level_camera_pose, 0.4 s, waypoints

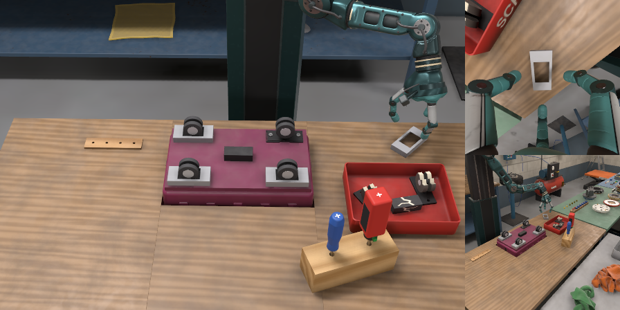R 457 1019 1109, 0 100 0, -21 0 98, 81, tips 0 -49 153, 42 24 152, -42 24 152. Base. Camera 1096, -1 72 70, 100 1 0
R614755527500600500479500598081t500500500i500500500m500500500 B500500500

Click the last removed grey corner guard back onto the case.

R615755528500600500476500597082
